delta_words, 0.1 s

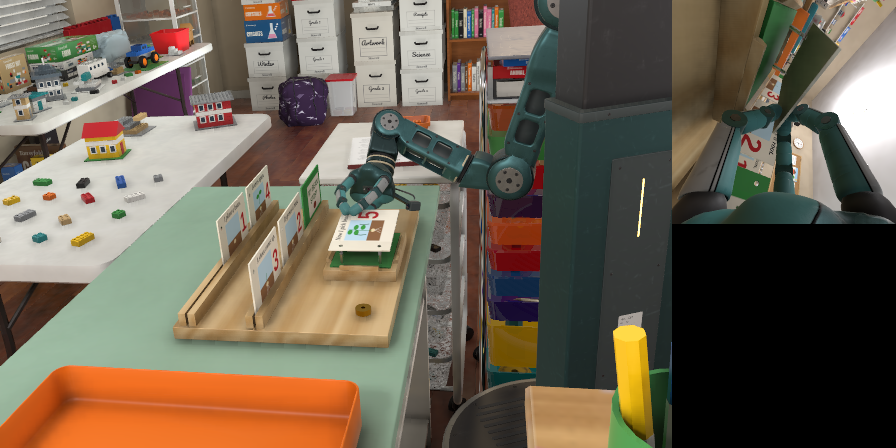R -10 485 1197, -38 10 -92, -6 -99 -8, 0, tips 0 -11 152, 6 3 151, -6 4 152. Base. Camera 1340, -3 39 92, 100 8 0

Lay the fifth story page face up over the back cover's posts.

R left 1 down 1 near 1 tipaway 1t500512494i486491490m515492490 B500500500
